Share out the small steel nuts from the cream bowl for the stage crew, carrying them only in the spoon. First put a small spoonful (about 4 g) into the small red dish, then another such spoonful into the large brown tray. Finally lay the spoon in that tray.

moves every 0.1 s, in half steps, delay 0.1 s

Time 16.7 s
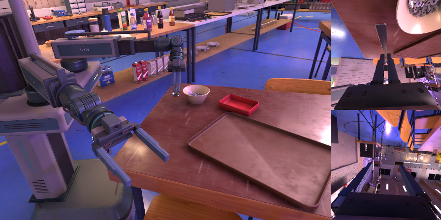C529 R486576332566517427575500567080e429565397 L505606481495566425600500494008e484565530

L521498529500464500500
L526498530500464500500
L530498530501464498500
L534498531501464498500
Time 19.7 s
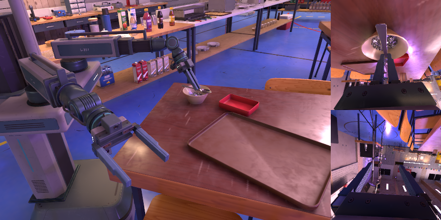C529 R486576332566517427575500567080e429565397 L531615502544579458568501573008e479565531

L499498502
hold
hold
hold
L501504498503500502500
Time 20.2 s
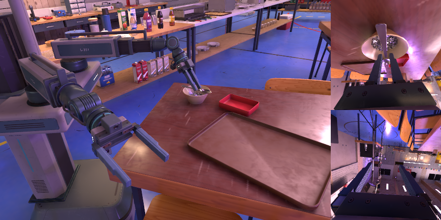C529 R486576332566517427575500567080e429565397 L531615502544579458568501573021e479565531

L501508496505500506500
L502510494507502507500
L501510496507500507500
hold
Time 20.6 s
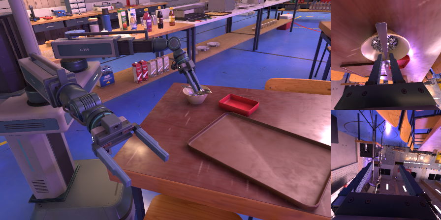C529 R486576332566517427575500567080e429565397 L532617501541582460569501573021e482565529

hold
L499498502
L499498502500500500479
hold
hold
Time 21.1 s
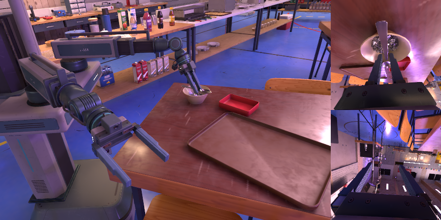C529 R486576332566517427575500567080e429565397 L532618501539584462569501573021e483565528

hold
hold
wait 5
L500498500
hold
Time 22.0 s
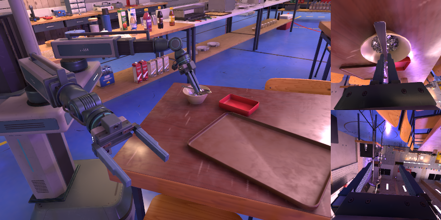C529 R486576332566517427575500567080e429565397 L532618501539584462569501573008e483565528

L498498499
hold
hold
R499496502 L499496502
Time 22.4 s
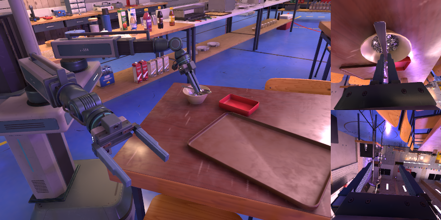C529 R486576332566517427575500567080e429565397 L532618500539584462568501573008e483565527

R497486501e500490500 L499488502e502490501
R497470501e500474500 L499472502e502474501
R497454501e500460500 L499454502e499460502
R499444502e500456500 L499444502e498456503
R499440502e499454502 L497440501e495454504
